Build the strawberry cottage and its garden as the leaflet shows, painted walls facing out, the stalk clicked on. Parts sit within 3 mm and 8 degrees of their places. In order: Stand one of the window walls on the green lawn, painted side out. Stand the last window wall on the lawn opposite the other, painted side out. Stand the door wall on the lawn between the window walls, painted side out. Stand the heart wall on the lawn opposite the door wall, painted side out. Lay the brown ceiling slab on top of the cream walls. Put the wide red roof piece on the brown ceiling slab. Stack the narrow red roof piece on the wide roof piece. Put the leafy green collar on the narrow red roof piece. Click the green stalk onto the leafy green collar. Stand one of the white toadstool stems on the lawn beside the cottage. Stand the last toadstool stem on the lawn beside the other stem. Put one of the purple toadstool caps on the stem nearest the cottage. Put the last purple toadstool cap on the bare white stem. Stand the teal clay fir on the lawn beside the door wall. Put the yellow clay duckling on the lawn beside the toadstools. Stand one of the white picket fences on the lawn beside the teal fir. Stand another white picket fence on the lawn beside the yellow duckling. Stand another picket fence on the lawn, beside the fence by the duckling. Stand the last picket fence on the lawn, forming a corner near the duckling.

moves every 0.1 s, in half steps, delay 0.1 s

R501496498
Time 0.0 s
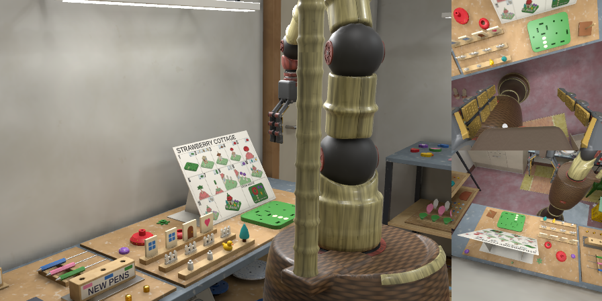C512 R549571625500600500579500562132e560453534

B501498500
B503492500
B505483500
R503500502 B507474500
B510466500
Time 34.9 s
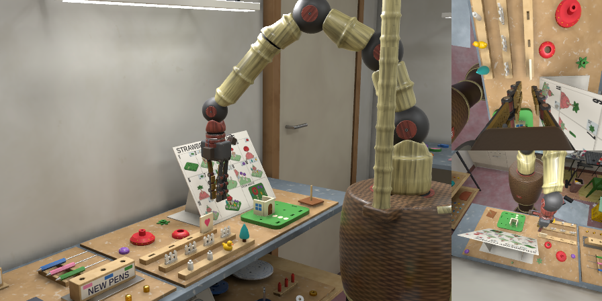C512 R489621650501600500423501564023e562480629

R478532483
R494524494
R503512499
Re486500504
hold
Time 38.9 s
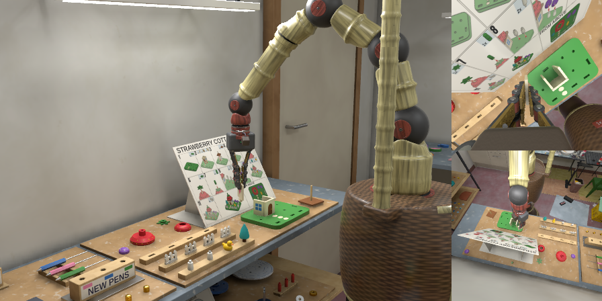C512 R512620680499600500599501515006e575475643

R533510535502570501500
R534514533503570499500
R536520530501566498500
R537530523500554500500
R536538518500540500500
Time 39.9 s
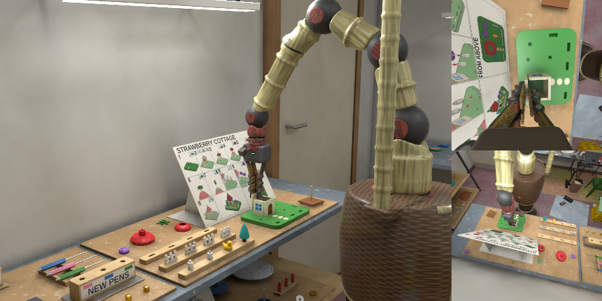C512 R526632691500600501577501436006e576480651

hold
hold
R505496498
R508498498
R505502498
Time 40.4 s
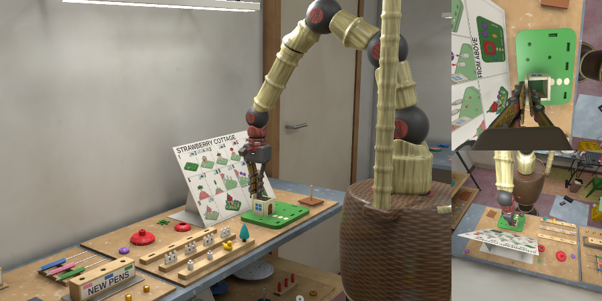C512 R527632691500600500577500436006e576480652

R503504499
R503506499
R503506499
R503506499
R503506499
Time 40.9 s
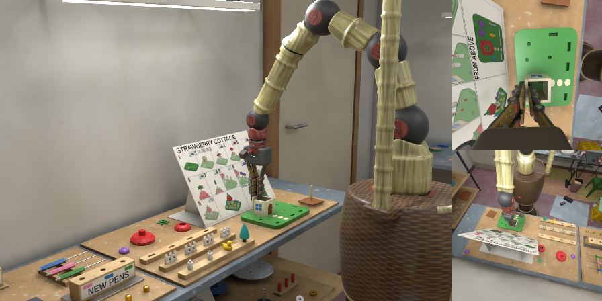C512 R527635691500600500577500436006e576481652

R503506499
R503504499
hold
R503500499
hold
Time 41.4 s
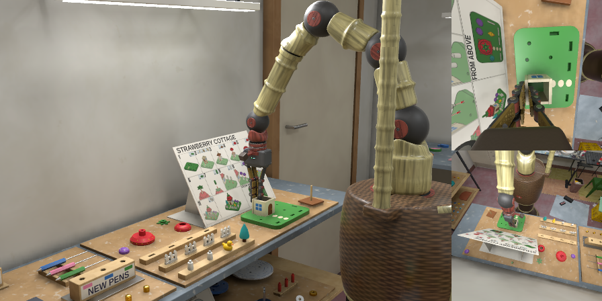C512 R527636691500600501577500436006e575482653

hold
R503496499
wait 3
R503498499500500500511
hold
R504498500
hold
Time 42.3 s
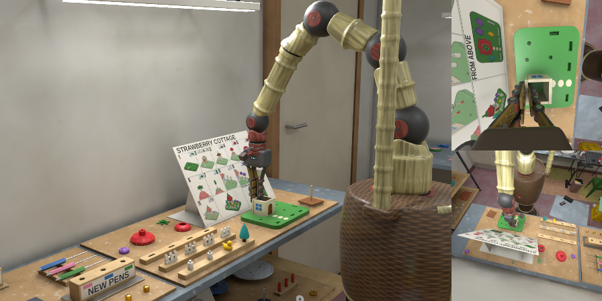C512 R527636691500600500577500436006e575482653

hold
hold
hold
hold
hold
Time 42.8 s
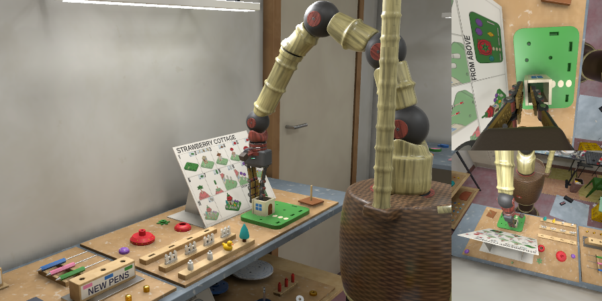C512 R527636691500600500577500436017e575482653

R502482501
R502468501499500502540
R510454503499500502540
R522450510500502500540
R545448526500504500540
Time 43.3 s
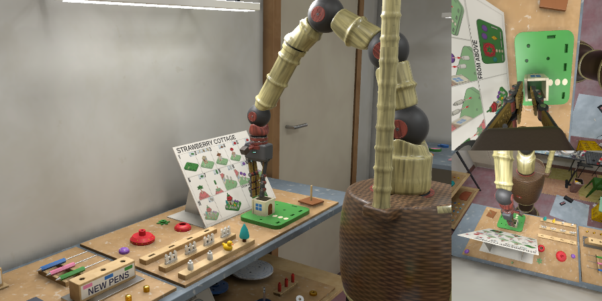C512 R528630692499600500577501436017e578479651

R570454539500506500540
R586460551500508500540
R592468552499508497540
R594476553499508497540
R596484554501508498540
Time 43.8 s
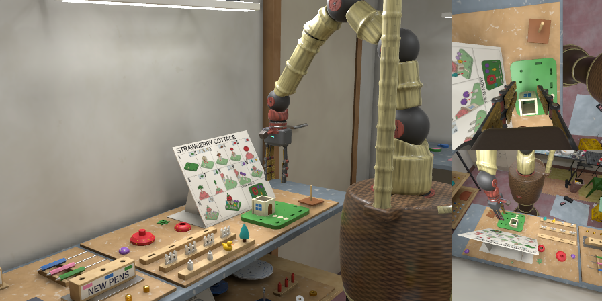C512 R548619703499600500573500431053e591471652

R595492556501510498534
R597500557501510498500
R593512555501508498500
R589520550501508498500
R572530538
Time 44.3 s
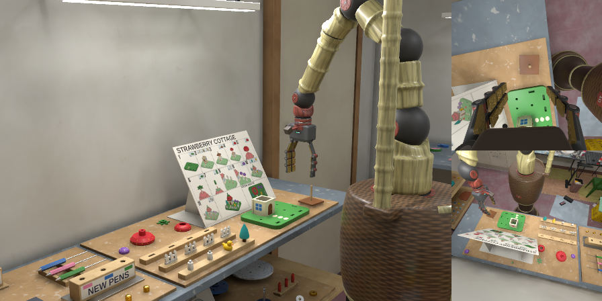C512 R572620718499600500567501425092e603470658

R551534528501502498500
R526532515
R510524503
R501512498
R501502498
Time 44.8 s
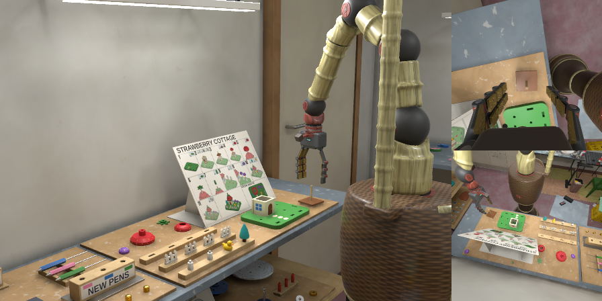C512 R582628724499600499565500424092e606475666

hold
hold
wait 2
R499498497
R497498496
hold
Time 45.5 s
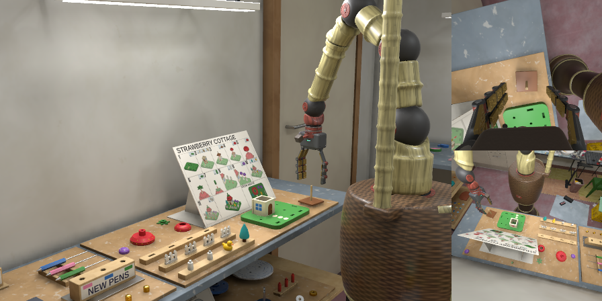C512 R582628724500600500565500424092e606475666

hold
hold
R502514497500502500500
R502534497
R502558497
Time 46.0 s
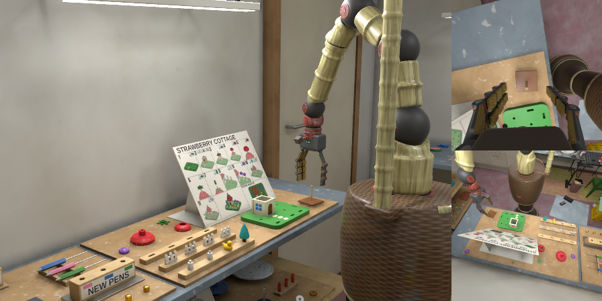C512 R581631723500600500565500424092e605476667

R500570500
R501564498
R502550497502500501475
R501532498
R501518498
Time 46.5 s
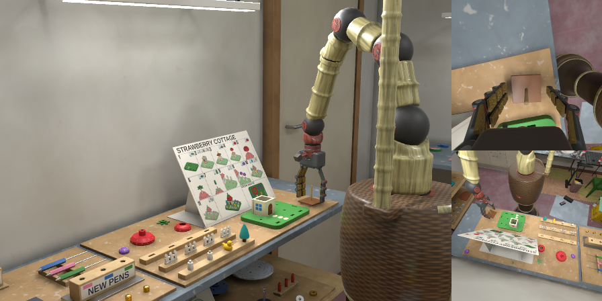C512 R581647724500600500565500424092e601486676

R501506498
R501500498
hold
hold
hold
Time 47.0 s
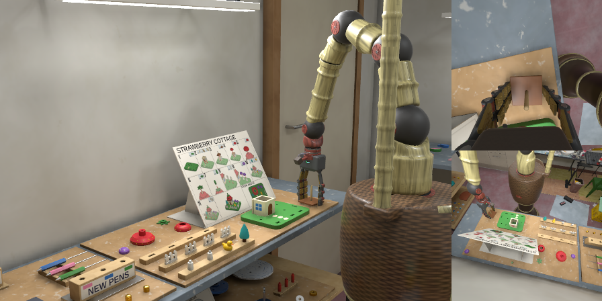C512 R581649724500600500565500424071e601488677

hold
hold
R497482496500500500494
R495468493
R479450481500498500500
R461442467500496500500
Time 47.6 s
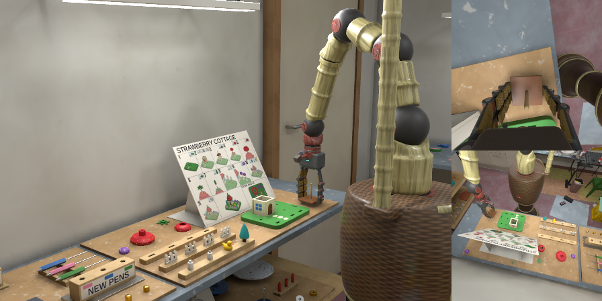C512 R581646723500600501565501424071e601486675

R444440457500494500500
R433444448498492499500
R427448445498492499500
R427450445499492502500
R427454445499492502500
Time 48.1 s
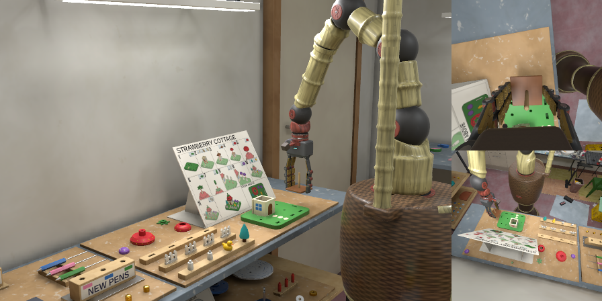C512 R566632712501600501569500428071e597476661

R426460444499492502500
R422470442497492501500
R421480440497492501500
R422492442499492502500
R429502446499492502500
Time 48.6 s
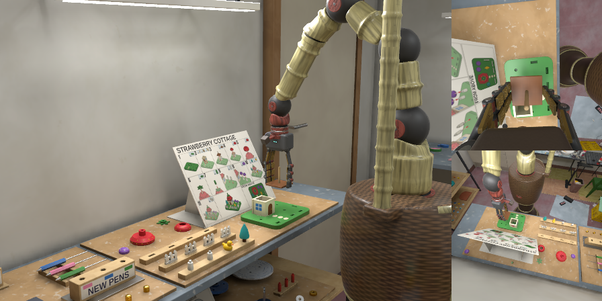C512 R545623696501600501574500433071e590472650

R447516459
R465526473
R483528486
R496520495499498502500
R503510499
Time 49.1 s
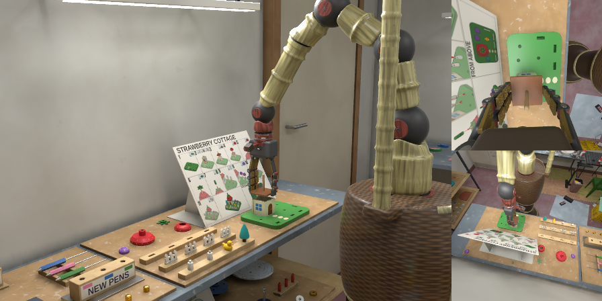C512 R532628687501600500576500436071e581475647

hold
hold
hold
hold
hold
R503496502
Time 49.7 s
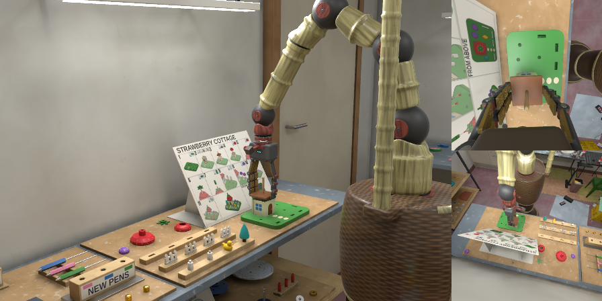C512 R532630686500600500577500436071e580476648

R505496503
hold
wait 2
R503498499
R503502499
R503506499
